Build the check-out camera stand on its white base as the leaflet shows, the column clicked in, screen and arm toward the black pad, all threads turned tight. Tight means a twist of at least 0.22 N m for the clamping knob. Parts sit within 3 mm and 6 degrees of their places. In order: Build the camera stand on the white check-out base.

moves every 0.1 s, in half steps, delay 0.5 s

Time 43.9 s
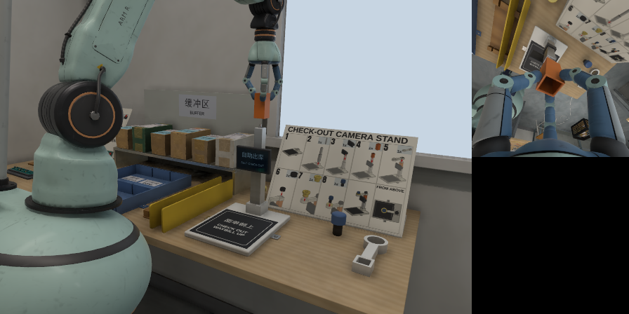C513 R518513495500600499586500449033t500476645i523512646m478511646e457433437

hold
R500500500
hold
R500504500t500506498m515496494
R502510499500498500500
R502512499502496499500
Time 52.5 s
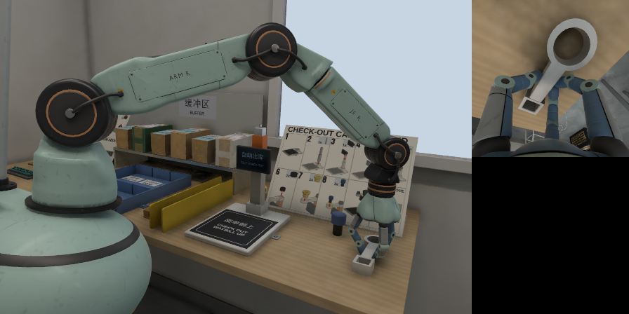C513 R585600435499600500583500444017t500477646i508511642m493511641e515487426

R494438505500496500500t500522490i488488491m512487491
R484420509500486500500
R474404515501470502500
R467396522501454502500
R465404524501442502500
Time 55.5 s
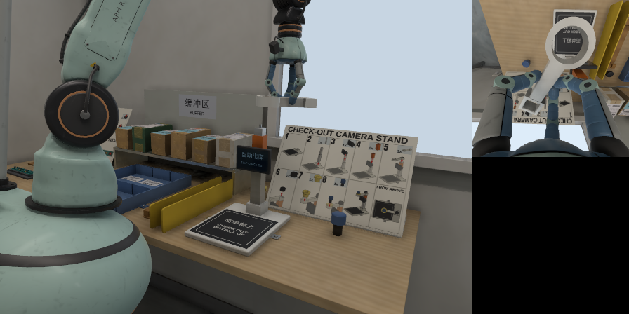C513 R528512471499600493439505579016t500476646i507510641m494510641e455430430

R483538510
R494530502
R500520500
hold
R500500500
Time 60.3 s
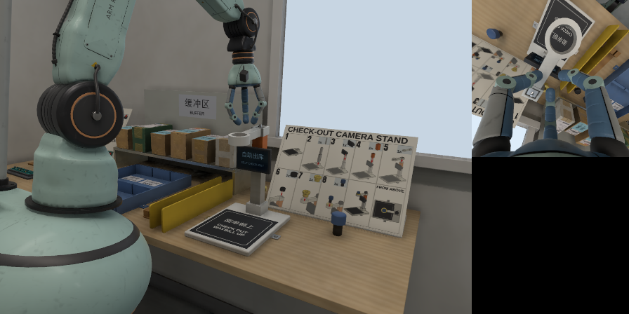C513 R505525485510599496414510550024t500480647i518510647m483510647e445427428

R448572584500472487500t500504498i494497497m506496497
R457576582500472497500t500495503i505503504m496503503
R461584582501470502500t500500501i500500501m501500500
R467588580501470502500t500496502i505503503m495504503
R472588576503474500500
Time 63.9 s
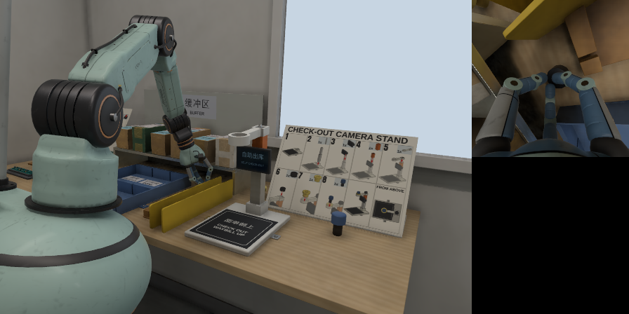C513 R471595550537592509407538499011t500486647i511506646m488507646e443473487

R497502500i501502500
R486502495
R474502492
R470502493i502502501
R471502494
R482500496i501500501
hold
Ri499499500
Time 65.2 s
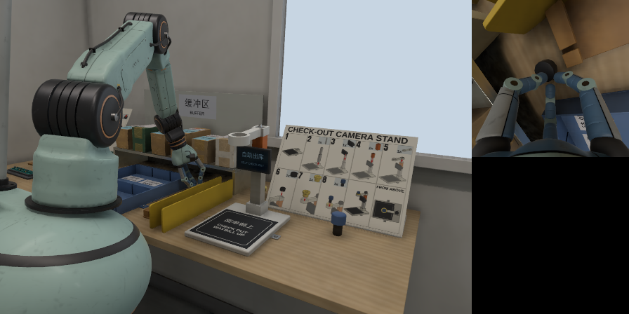C513 R464596549537592509407538499012t500486647i513507647m488507646e439471487

R529500508
R519504506
R510508503
R504508502
Ri502502501
R500506500
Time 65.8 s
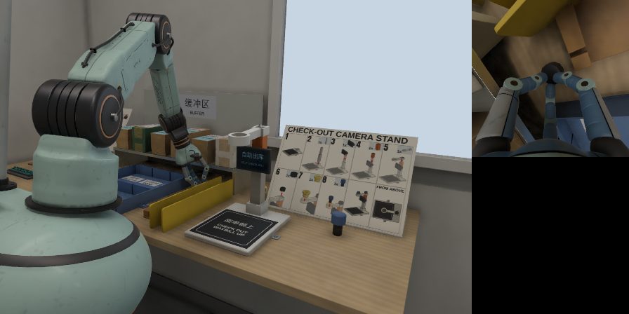C513 R469595550537592508407538499012t500486647i512507647m488507646e442472487

Ri503503502
Ri503504502m499501501
hold
R500506500i504505503m499502501
R488506497i504506503
R475506494
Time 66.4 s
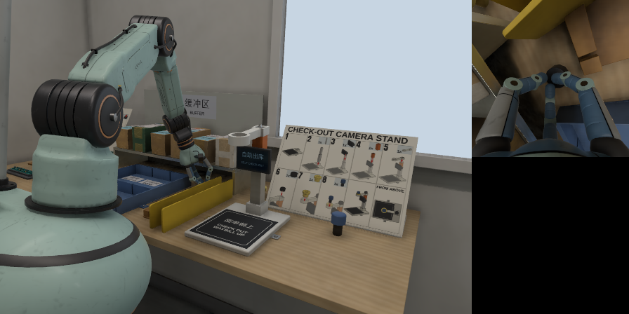C513 R470596551537592509407538499010t500486647i511505645m488506646e443473487

R468506491i505507503
R468506491i505508504
R481506494m499504502
R493506498i506509504
Ri506509504
Ri506509504m498504501
R496504498t500495500i512513504m493507501
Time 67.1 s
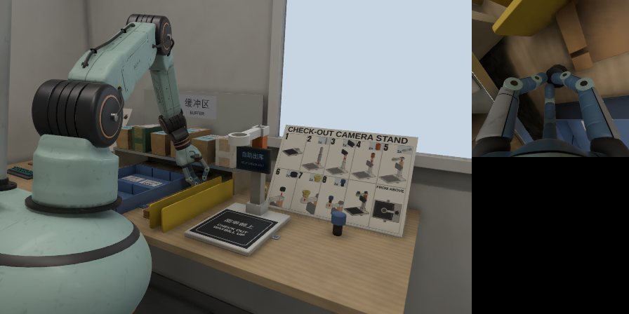C513 R466596549538592509407538499009t500486647i510504645m488505646e440472487

R496486498t500483500i525520502m481514500
R499462498498500501500t500482500i529522501m477515499
R502430499497500510500i525518498m488506499
R502406499496500521500i505501499m497500500
R503394498491502532500i494492500
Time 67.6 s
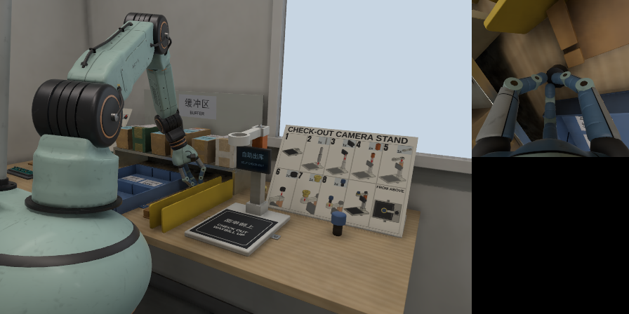C513 R464595549538592509407538499012t500485647i511506646m487508647e439472487

R504392499490504537500i490490500m502498500
R503404500492512536500
R500420500494518532500m501499500
R499442498497516522500
R502464499497512512500
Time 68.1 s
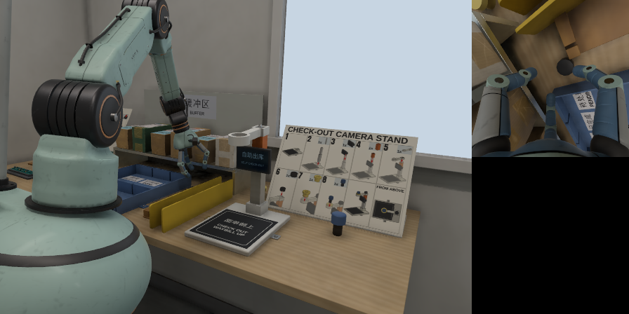C513 R464576548525597505403525499057t500467647i536523647m470518647e442460479

R500492500498508507500
R500518500
R500540500
R500556500
R500564500
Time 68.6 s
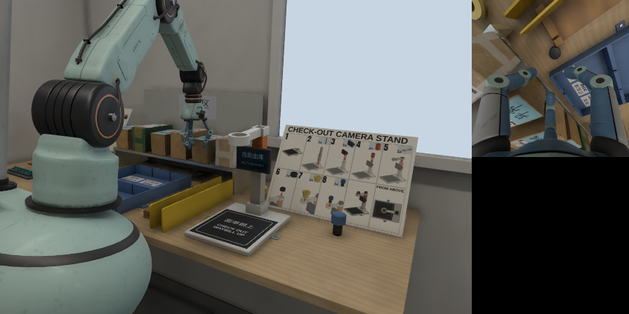C513 R464557548501600500401501511050t500467647i529517647m471517647e447454473

R501564502
R500566500
R500566500
R502564499
R502560499
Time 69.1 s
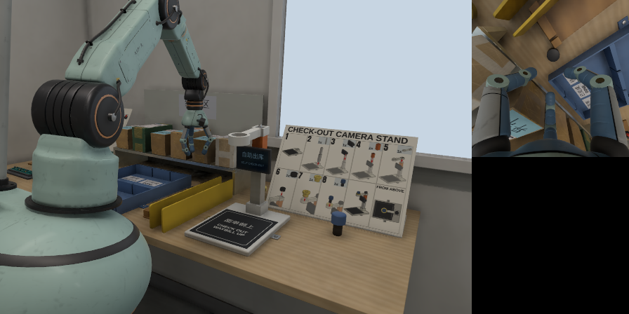C513 R463568548500600499401500512050t500467647i529517647m472517647e448459477

R500552500
R500540500
R500524500
R500510500
hold
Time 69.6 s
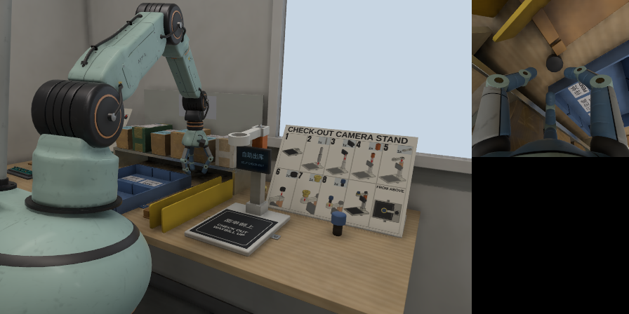C513 R464586548500600499401500512050t500467647i529517647m472517647e450468483

hold
hold
R491514494500502500500
R484526489
R488530491
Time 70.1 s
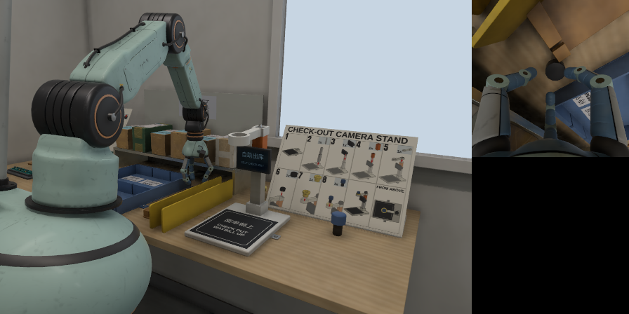C513 R464592548500600499401500512050t500467647i529517647m472517647e450471485

R496528495
R500522500
R500514500t500506500i496497500m504497500
R500508500
R500506500t500506500i496497500m504497500
R500504500i496498500m504498500
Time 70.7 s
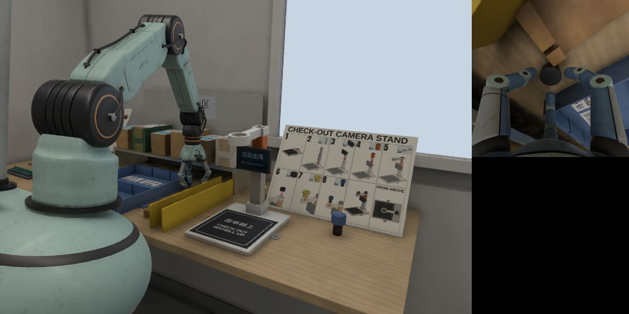C513 R461597546500600499401500513050t500467647i529517647m472517647e450474486

Rt500505498i495497498m506497498
R500502500t500509497i490494496m511494496
Rt500511496i487492494m514492494
Rt500511496i487492494
Ri486492494m514492494
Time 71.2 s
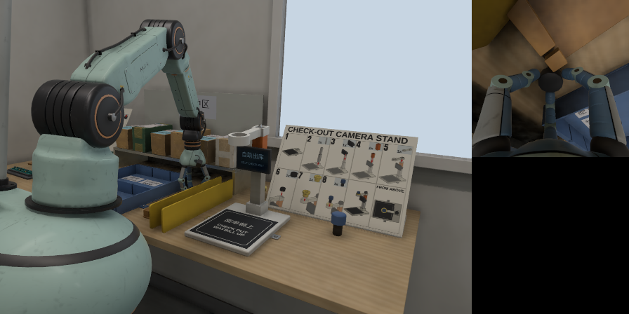C513 R461600546500600499401500513040t500473647i525514647m475514647e450475487

R500498500
R500480500t500511496
R500460500i486492494
R500446500m515491493
R500440500t500512495i485492494
R500438500
R500438500
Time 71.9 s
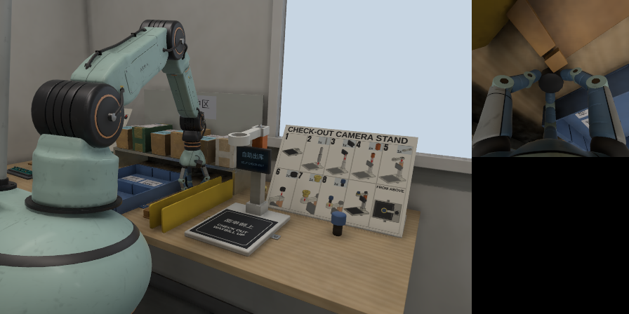C513 R461599546500600499401500513036t500475646i523513646m477513646e450474487

R500436500
R500436500
R498438501
R498436501
R500440500i485490494m516491493
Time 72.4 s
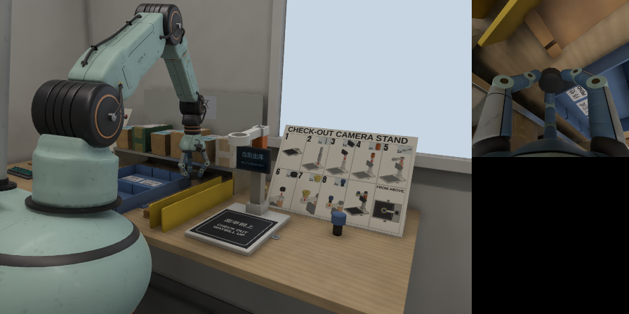C513 R461583546500600499401500513036t500475646i523514646m477513646e449465481

R500438500
R503446498
R508450494
R519440486i486491493m515492493
R531426472
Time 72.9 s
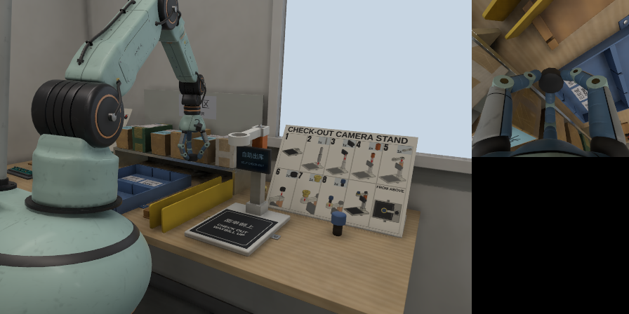C513 R461565546500600499401500513036t500475646i523514646m477513646e447456475

R546414458498498501500t500511496i486492494m514492494
R555408451500494500500
R561410444500486500500
R564416439497476500500
R569424438497470500500
